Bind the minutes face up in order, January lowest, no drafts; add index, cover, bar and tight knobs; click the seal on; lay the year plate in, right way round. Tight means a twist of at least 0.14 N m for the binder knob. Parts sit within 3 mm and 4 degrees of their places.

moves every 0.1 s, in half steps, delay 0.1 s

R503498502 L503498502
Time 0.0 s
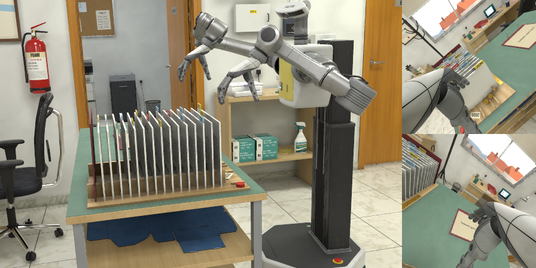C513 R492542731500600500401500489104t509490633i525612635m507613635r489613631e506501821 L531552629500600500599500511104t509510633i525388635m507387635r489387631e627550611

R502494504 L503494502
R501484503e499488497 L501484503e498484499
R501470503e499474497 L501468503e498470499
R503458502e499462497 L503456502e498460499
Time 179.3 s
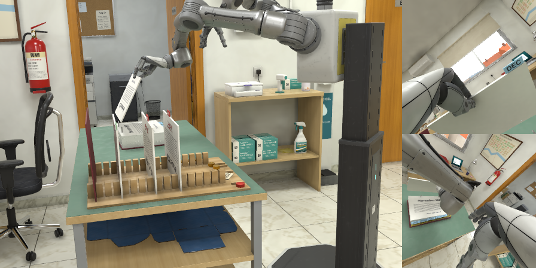C513 R513508765500600500419500558104t509490633i525612635m507613635r489613631e583466821 L424542752434572480569569521000t518455633i518441635m507452568r489453561e495475694

L499520509497500512500t503468484e512526542
L501514498t503469484e505524525
L502508497t503469484e503516514
L502504497t503469484
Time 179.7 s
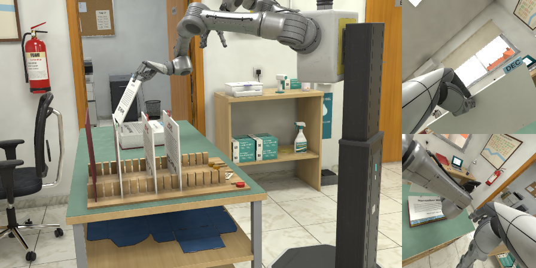C513 R513508765500600500419500558104t509490633i525612635m507613635r489613631e583466821 L423546755429567478564574520000t518455633i518440635m507452568r489453561e498479702

L504502498501500503500t503469484
Lt502469484
Lt502469484
L503496499t502469484
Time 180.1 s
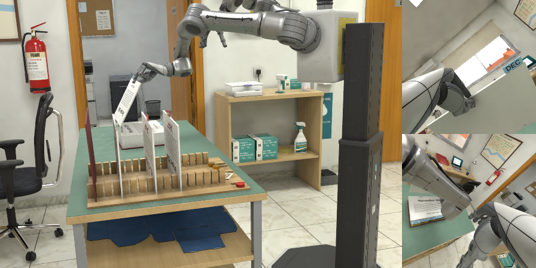C513 R513508765500600500419500558104t509490633i525612635m507613635r489613631e583466821 L423547755429567479564574520000t518455633i518440635m507452568r489453561e498480703

Lt502469484
Lt502469484
Lt502469484
L506500499499500502500t502469484
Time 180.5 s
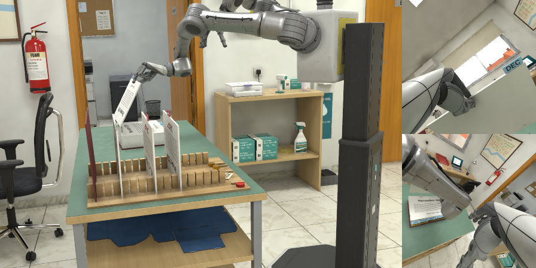C513 R513508765500600500419500558104t509490633i525612635m507613635r489613631e583466821 L423547755429567479564574520000t518455633i518440635m507452568r489453561e498480703

L504518498497500505500t502469484i507535480e506522519
L507538497497500508500t502469484e512532535
L524542504498500511500t502469485e515538539
L541536511498500511500t502469484i507535479e515536535
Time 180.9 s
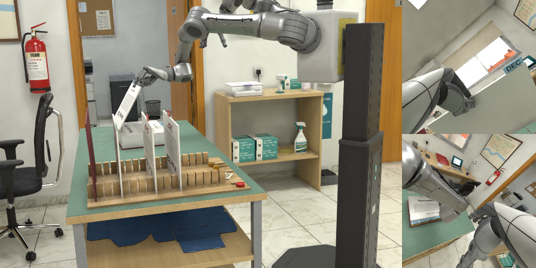C513 R513508765500600500419500558104t509490633i525612635m507613635r489613631e583466821 L424553754427564478561577519000t518455633i518440635m507452568r489453561e499483706

L555538515497500512500t502469484e521540543
L559540516495500514500t502469484e531540557
L558542515495500514500t502469484e531546555
L553542514495500514500t502469484
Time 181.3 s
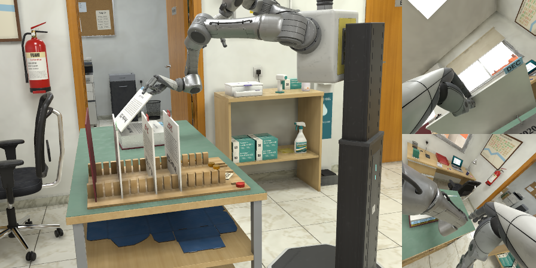C513 R513508765500600500419500558104t509490633i525612635m507613635r489613631e583466821 L434562757421557477554582516000t518455633i518441635m507452568r489453561e503490715

L549548509495500514500t502469485
L546552507495500514500t502469484e539560546
L539556507495500514500t502468484i507534480e543568544
L533558508495500514500t503467483
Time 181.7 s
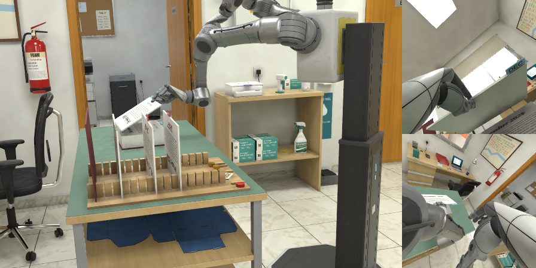C513 R513508765500600500419500558104t509490633i525612635m507613635r489613631e583466821 L443573759416547475545588513000t517456634i518442635m507452568r489453561e509501724

L527558504498498511500t503467483
L516554501497500508500t503467483
L508532498t503467483i507533481
L506510499499500502500t503466483
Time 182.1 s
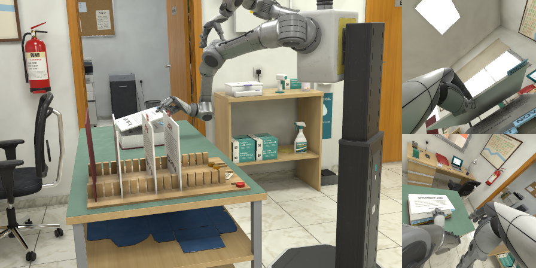C513 R513508765500600500419500558104t509490633i525612635m507613635r489613631e583466821 L447585760412540473539592511000t517457634i518442635m507452568r489453561e517517729

L503498499t503466482
Lt503466482
L503498499501500498500t502473488i505525487
L507504497t500490497i501509497
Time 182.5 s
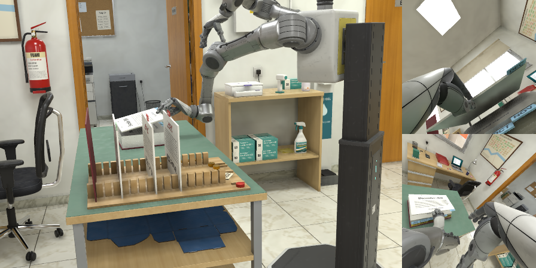C513 R513508765500600500419500558104t509490633i525612635m507613635r489613631e583466821 L447586760412540473538592511000t517457634i518442634m507452568r489453561e518519729

L509510494501500498500t500501500i500499500
L504522493502500494500
L499532497502500489500
L503526499503500488500t500499499i500499500
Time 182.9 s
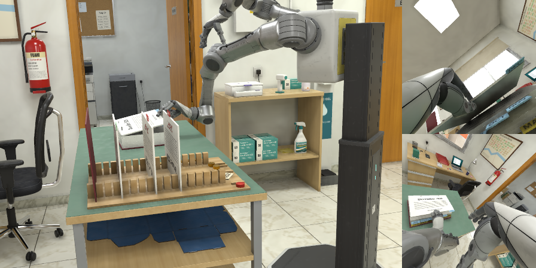C513 R513508765500600500419500558104t509490633i525612635m507613635r489613631e583466821 L447590760414543474541590512000t517461635i518441635m507452568r489453561e518521729

L508514498503500488500t500501499i499496500
L502504497505500486500t500502499i499495500
L498500496506500485500
L518498502507500478500i500499500
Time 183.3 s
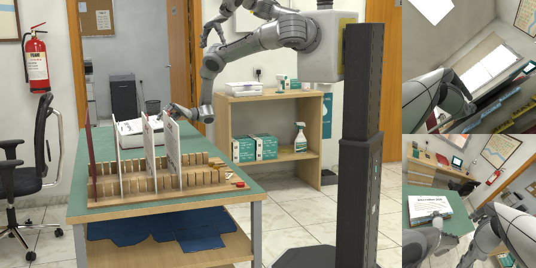C513 R513508765500600500419500558104t509490633i525612635m507613635r489613631e583466821 L448594760418552475549586515003t516464634i517437635m507452568r489453561e517521727

L545494509509500470500i500499501m499501512r500503511
L557480505509500472500t500497499i500499500
L553468490507496478500t501490498i501507498m500500508r500502507
L524458454509492480500t502482494i503516494m500499498r500499498
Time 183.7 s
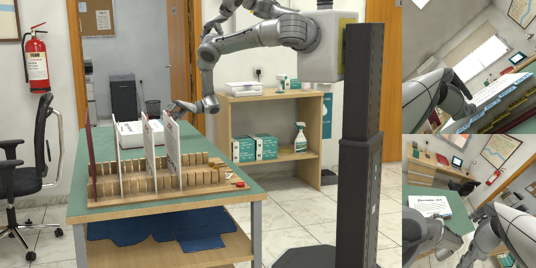C513 R513508765500600500419500558104t509490633i525612635m507613635r489613631e583466821 L457592761429567479564574520002t516463634i517436635m506453579r489457570e512510725

L489452420512488479500t500501501i500500501m500500501r500500501
L471450403512486479500t499500500i499500500m500500501r500500501
L468450401510484478500t499506502i498494502m500500503r500501503
L470448402510484478500t500501500i500499500r500500501
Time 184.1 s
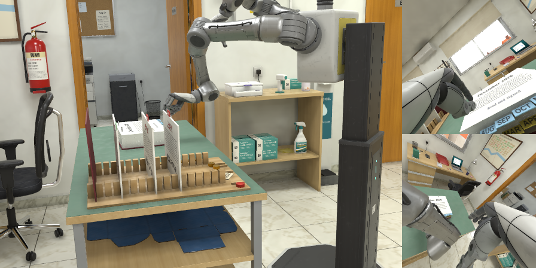C513 R513508765500600500419500558104t509490633i525612635m507613635r489613631e583466821 L456583745442579480573561531000t517457633i518441634m507453579r489456571e501494712

L471446403510486478500t500495498i501505498m500500499r500500498
L471448403509486480500t500501500i500499500m500500501r500499500
L471450403511486481500t500497500i500502500m500500499r500500499
L471450403512486479500t500493498i501505498m500500497r500500497
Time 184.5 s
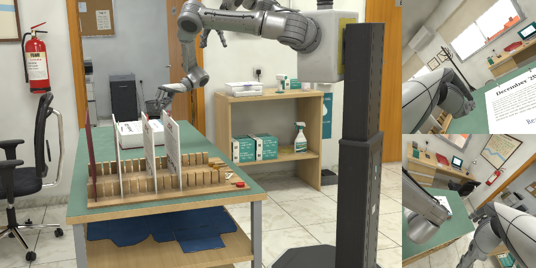C513 R513508765500600500419500558104t509490633i525612635m507613635r489613631e584466821 L450573724457588482577547543000t517457633i518441634m507453580r489456570e493478689

L471448403510486478500t500490497i501509497r500500497
L471448403510486478500t499506502i499495502m500500502r500500502
L472450406511486481500
L473450404511488481500m500500502
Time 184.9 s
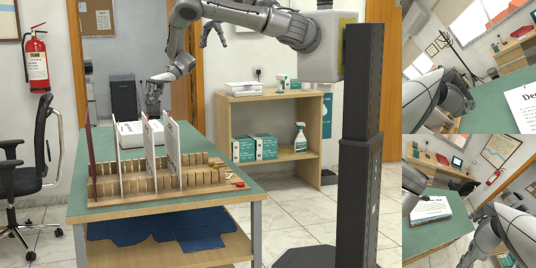C513 R513508765500600500419500558104t509490633i525612635m507613635r489613631e584466821 L443563703473595486578530554000t517457633i518440635m507453578r489456570e493467663

L473452404511490481500m500500501
L475456401510492482500t500501500
L476460399508494484500
L476464399507498486500
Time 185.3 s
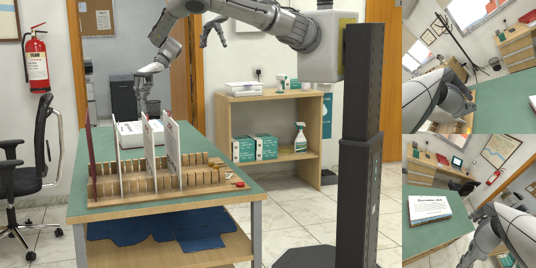C513 R513508765500600500419500558104t509490633i525612635m507613635r489613631e584466821 L438553682488599492577515562000t517462635i517437636m507453580r489456571e499462638

L479470396506500487500
L481474396505504489500
L484478395506508492500
L487482394504512493500
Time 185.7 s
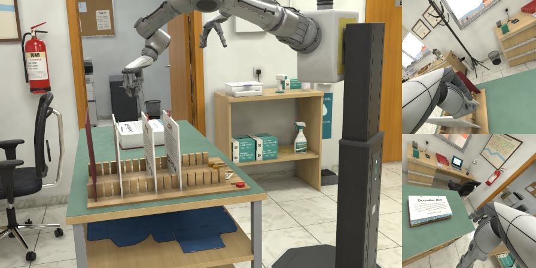C513 R513508765500600500419500558104t509490633i525612635m507613635r489613631e584466821 L433548660497600497579504561001t516462635i517437636m507453580r489456571e507462618

L486486392504514493500
L487488394503514495500
L487488394502514497500
L488490393502516497500
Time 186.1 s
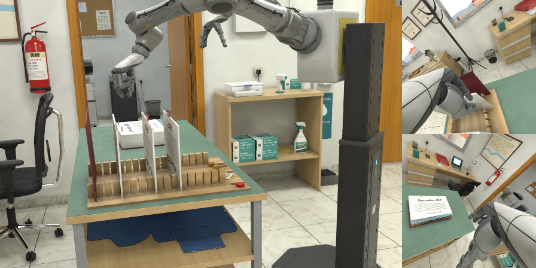C513 R513508765500600500419500558104t509490633i525612635m507613635r489613631e584466821 L430545636502600500585498552001t516462635i517437636m507453580r489456571e518465603

L488490393503516495500
L490494394504518498500
L493500396502520501500
L502516405499524504500
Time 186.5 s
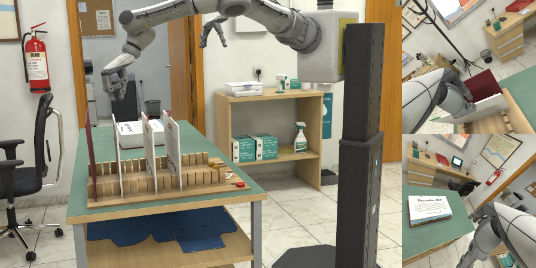C513 R513508765500600500419500558104t509490633i525612635m507613635r489613631e584466821 L427545613505600502591494540001t516462635i517437636m507453580r489456571e526467594

L507528422497526508500
L510528446499520509500
L510520471499512509500
L508510488499508504500
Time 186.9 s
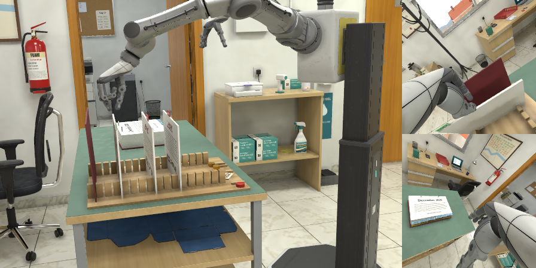C513 R513508765500600500419500558104t509490633i525612635m507613635r489613631e584466821 L427550598501600500597499525001t516462635i517437636m507453580r489456571e532469589

hold
hold
hold
hold
hold
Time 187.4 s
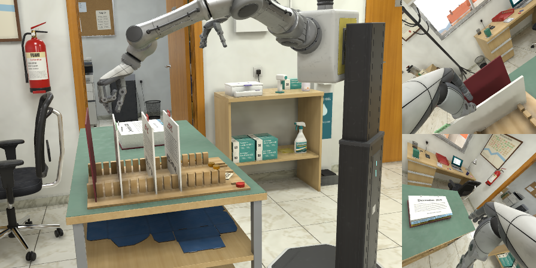C513 R513508765500600500419500558104t509490633i525612635m507613635r489613631e584466821 L427551597500600500597500523001t516462635i517437636m507453580r489456571e533469588

L505498503
hold
L505498503
hold
hold
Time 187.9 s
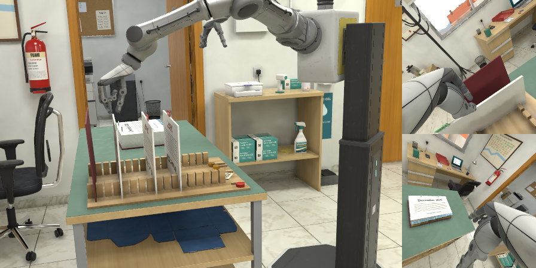C513 R513508765500600500419500558104t509490633i525612635m507613635r489613631e584466821 L428551597500600500597500523001t516462635i517437636m507453580r489456571e533469588

L504520501
L504542501
L503546502
L502538504
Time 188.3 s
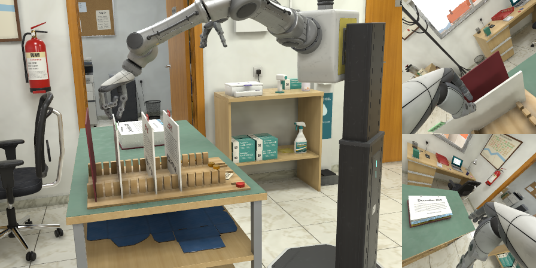C513 R513508765500600500419500558104t509490633i525612635m507613635r489613631e584466821 L428557597500600500597500523001t516462635i517437636m507453580r489456571e531470589

L503524502
L506512502t500498500i500502500
Lt501495500i501506500
L504498501t501495500
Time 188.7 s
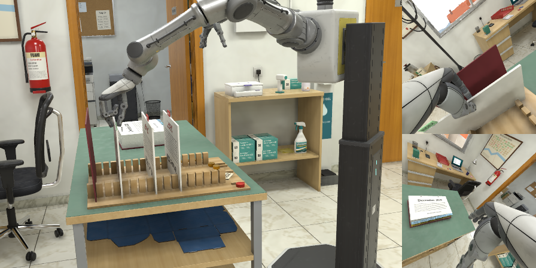C513 R513508765500600500419500558104t509490633i525612635m507613635r489613631e584466821 L428563597500600500597500523000t517461635i517438636m507453580r489456571e528471591

Lt501495500i501506500
L503498502t501493497i501508497
Lt502479491i503521490m500500497r500500497
Lt504467484i506532482
